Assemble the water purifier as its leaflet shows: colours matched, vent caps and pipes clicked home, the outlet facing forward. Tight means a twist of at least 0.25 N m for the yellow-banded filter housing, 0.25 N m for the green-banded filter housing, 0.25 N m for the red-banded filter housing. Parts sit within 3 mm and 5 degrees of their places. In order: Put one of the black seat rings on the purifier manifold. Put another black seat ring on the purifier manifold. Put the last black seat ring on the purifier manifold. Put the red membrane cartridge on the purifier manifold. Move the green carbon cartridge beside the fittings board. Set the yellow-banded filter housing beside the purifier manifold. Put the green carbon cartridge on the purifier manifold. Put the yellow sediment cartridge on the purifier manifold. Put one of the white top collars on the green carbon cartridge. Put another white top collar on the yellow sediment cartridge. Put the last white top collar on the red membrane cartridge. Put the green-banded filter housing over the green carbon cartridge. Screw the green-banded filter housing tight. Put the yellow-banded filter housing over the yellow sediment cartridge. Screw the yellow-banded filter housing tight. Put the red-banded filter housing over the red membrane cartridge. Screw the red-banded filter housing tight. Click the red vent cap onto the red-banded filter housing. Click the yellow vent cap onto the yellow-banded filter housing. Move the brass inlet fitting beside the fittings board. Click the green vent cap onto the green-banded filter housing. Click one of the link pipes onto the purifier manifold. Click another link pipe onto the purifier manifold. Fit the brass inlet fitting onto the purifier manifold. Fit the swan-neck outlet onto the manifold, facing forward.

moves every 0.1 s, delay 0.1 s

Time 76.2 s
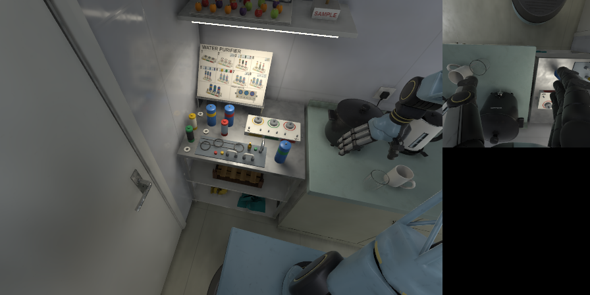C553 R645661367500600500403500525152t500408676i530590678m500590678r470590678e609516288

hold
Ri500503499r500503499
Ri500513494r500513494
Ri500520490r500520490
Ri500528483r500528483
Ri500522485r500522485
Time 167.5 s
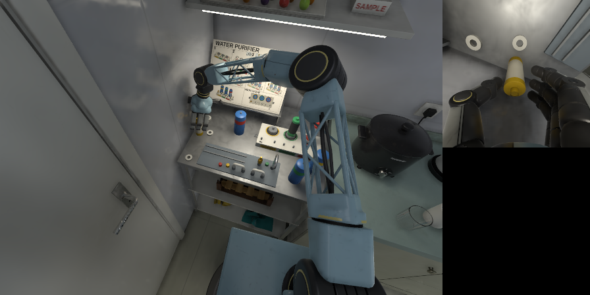C553 R471693435478598498507500400054t500460676i530537678m500537678r470537678e564578365

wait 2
Rt500501500i500498500m500498500r500498500
Rt500505500i500494500m500495500r500495500
Rt500508500i500491500m500491500r500491500
Rt500511500i500494500m500494500r500490500
Rt500504500i500494500m500495500r500495500
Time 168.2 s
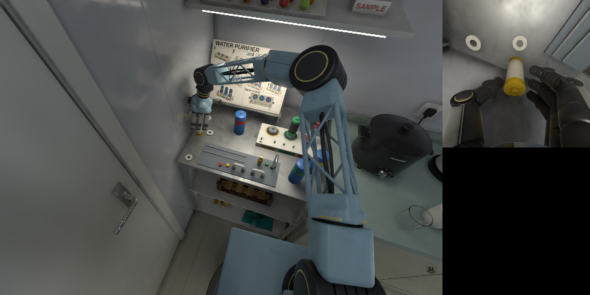C553 R471693435478598498507500400046t500464676i530533678m500533678r470533678e564578365

Rt500504500i500495500m500495500r500496500
Ri500498499m500497499r500499499
Rt500510497i500495498m500494498r500495498
Rt500517494i500493497m500491497r500492497
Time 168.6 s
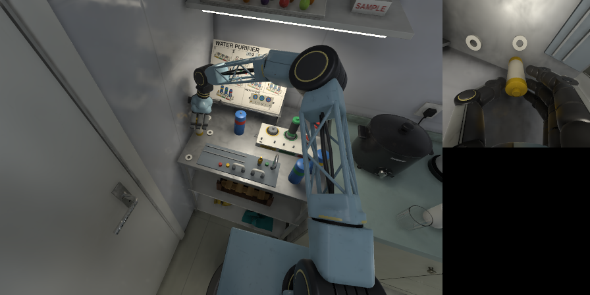C553 R471693435478598498507500400038t500468676i530526678m500529678r470527678e564578365

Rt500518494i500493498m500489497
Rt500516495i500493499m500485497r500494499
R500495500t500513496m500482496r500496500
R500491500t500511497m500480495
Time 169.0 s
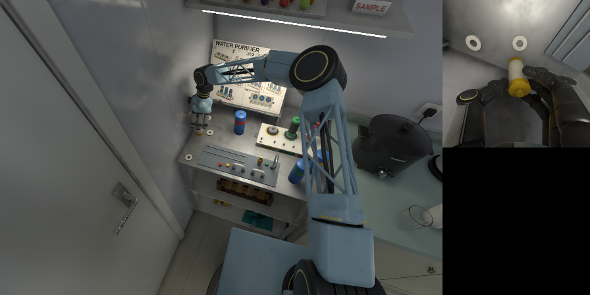C553 R471693435478598498507500400035t500475674i530519676m500533679r470519675e564578365

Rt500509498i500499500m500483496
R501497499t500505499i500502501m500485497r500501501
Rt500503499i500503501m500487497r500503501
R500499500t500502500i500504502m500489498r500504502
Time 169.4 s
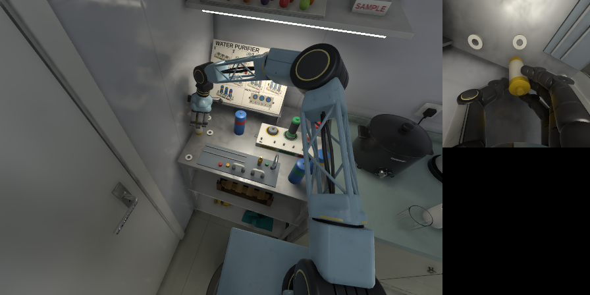C553 R471691435478598499507500400035t500475675i530517676m500533679r470517676e564576365

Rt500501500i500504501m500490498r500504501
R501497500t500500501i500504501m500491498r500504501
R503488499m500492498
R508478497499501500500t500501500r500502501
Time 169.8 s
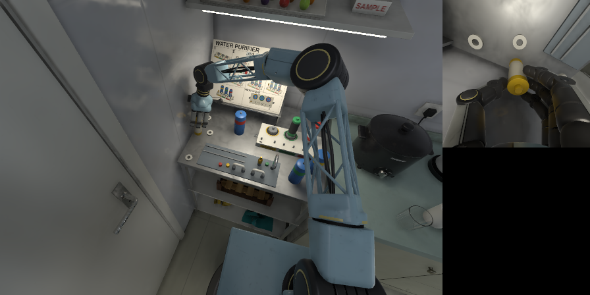C553 R471690435478598498507500400036t500471676i530522677m500531679r470521677e564576365

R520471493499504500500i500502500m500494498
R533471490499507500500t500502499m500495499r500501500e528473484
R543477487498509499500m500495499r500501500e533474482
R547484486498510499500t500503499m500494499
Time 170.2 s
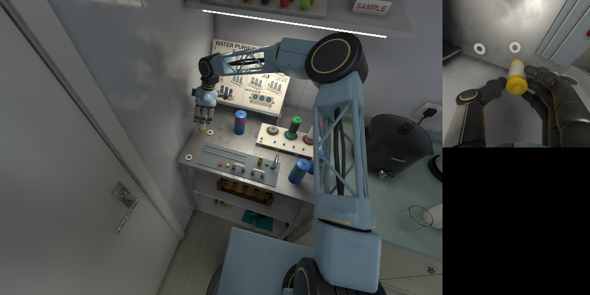C553 R479679432478598499501499400037t500470677i530524678m500530679r470523678e572567360

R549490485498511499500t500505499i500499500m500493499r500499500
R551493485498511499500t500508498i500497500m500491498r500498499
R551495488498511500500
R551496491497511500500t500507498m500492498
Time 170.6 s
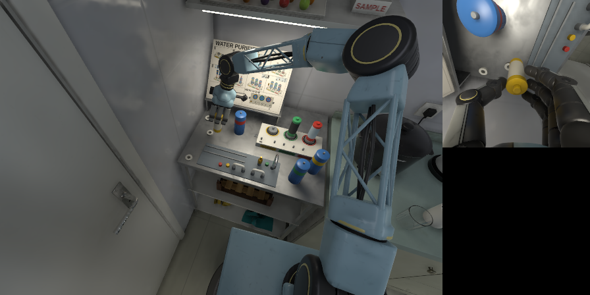C553 R501674426479598501485498401036t500470676i530523678m500530679r470523678e586555350

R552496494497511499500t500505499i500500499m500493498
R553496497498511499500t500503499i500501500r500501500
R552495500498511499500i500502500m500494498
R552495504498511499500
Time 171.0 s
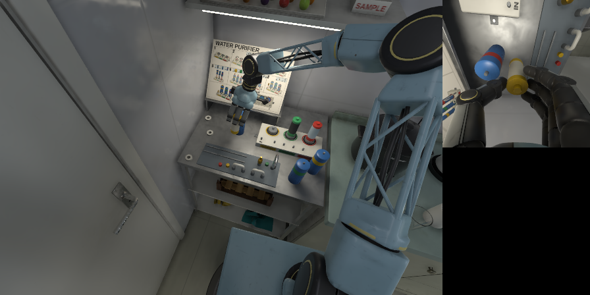C553 R523672424480598502468495405036t500471676i530522677m500530679r470522677e598549341

R552496508498511499500t500504499i500501500m500492498
R552496510498511499500t500506498i500499500m500491498r500499500
R551496512498511499500t500508498i500498500r500498500
R549497514499511499500m500491498
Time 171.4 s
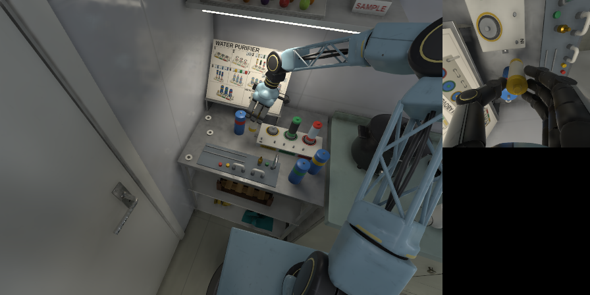C553 R546670427481598502453493412036t500470676i530523677m500530679r470523677e607547336

R548498514499511499500t500507498
R544498511499510500500t500505499m500492498
R533500509499507500500t500504499i500501500r500501500
R521504506499504499500t500503499m500493498
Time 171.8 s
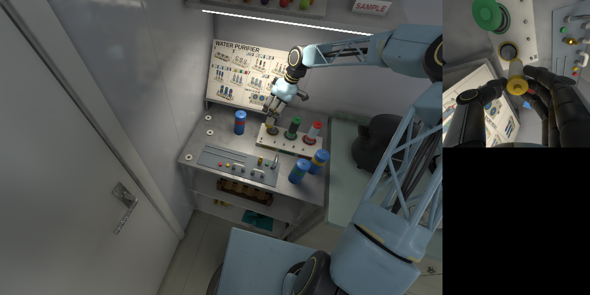C553 R567669433482598503439491421036t500471676i530521677m500530679r470521677e613549333

R509509503500502499500t500502499i500502500r500502500
R502511501
Rt500504499m500492498
R499502500t500507498i500499500m500491498r500499500
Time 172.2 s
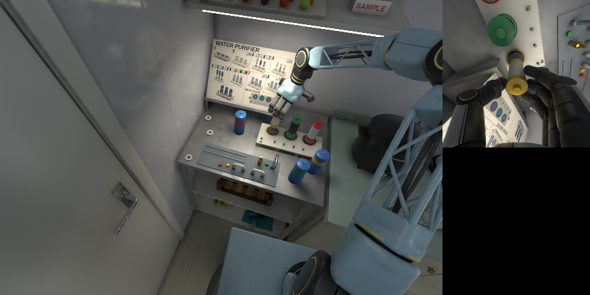C553 R573673434482598504436491424037t500470676i530523677m500530679r470523677e615551334

Rt500511497i500497499m500490497r500497499
R500500499
R500500499501500499500m500490498r500498500
R497501497502500497500t500507498i500499500m500490498
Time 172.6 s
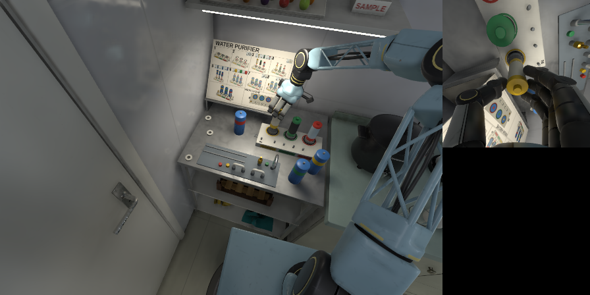C553 R573673434483598504436491424035t500472676i530521677m500530679r470521676e615551334

R495502496502500495500t500506499i500500501m500490498r500500501
R496503497502501495500t500504499i500501501m500490498r500501501
R498505498t500503499m500491498r500502500
R500507499500500499500t500502499i500502500m500492498r500502500
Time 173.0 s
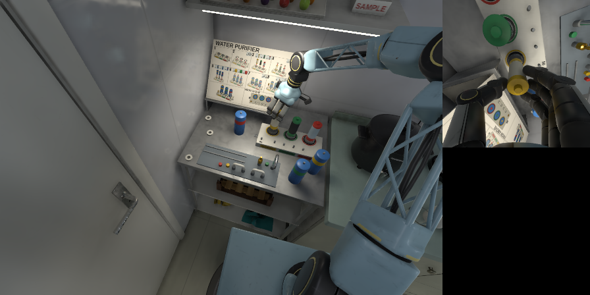C553 R571674433488599507435497424036t500472676i530521677m500531679r470521677e611548334

R501509500m500493498
R500509500i500502500
R500507500t500504499m500492498
R500504500t500507499i500499500m500490498r500499500
